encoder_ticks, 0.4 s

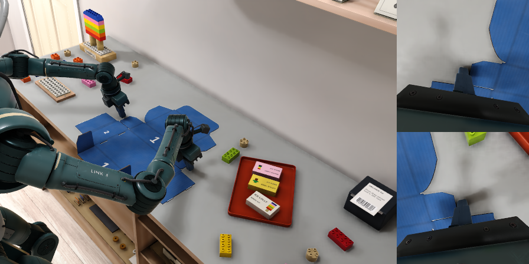R joints 55 32 -62 77 51 -78 38, 579 -210 14, 26 0 -96, 1 -100 0, 0. L joints 62 31 -74 76 57 -74 44, 580 188 14, 25 0 -97, 1 -100 0, 0. Torso joints 397. Base. Camera -123 -966 954, 55 57 -61, 73 -68 3
2672,2413,1344,2923,2625,1160,2480,0,2752,2404,1210,2908,2693,1201,2551,0,397,0,0,2048

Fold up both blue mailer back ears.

2674,2402,1341,2921,2621,1153,2488,0,2753,2391,1209,2908,2689,1194,2562,0,396,0,0,2048
